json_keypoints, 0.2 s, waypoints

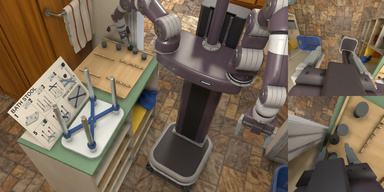R -186 -608 889, -16 15 -98, 75 66 -2, 56. L 341 324 1223, 4 5 -100, 1 -100 -5, 94. Base. Camera 961 235 2051, -54 -33 -78, -53 85 1
{"right": {"points": [-166.9, -625.9, 1005.8, -215.0, -632.8, 889.6, -157.8, -582.7, 887.9]}, "left": {"points": [336.2, 317.9, 1342.4, 342.1, 267.5, 1219.7, 340.5, 381.3, 1225.8]}, "base": [0.0, 0.0, 0.000]}

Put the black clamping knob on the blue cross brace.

{"right": {"points": [-172.9, -618.4, 1003.6, -221.6, -625.2, 887.8, -158.4, -583.2, 883.6]}, "left": {"points": [336.1, 318.3, 1342.7, 341.8, 267.7, 1219.9, 340.2, 381.6, 1226.0]}}
